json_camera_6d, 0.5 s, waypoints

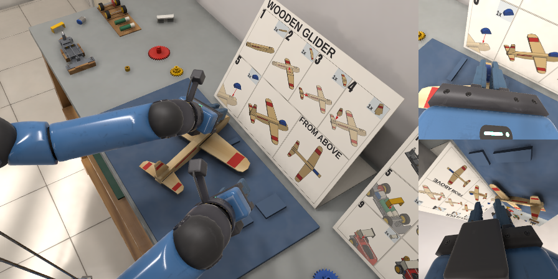R 49 99 807, 29 -21 93, -82 45 35, 31. L 22 -68 1030, 50 -12 86, 79 49 -38, 14. Base. Camera 811, 0 -65 -76
{"right": {"position": [0.049, 0.099, 0.807], "rotation": [0.496, 0.868, 0.039, -0.818, 0.452, 0.355], "gripper": 0.031}, "left": {"position": [0.022, -0.068, 1.030], "rotation": [0.370, -0.865, -0.338, 0.786, 0.486, -0.383], "gripper": 0.014}, "base": [0.000, 0.000, 0.000]}

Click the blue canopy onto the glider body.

{"right": {"position": [0.048, 0.099, 0.807], "rotation": [0.496, 0.868, 0.039, -0.818, 0.452, 0.355], "gripper": 0.031}, "left": {"position": [0.022, -0.062, 1.037], "rotation": [0.370, -0.866, -0.338, 0.786, 0.485, -0.383], "gripper": 0.000}, "base": [0.000, 0.000, 0.000]}
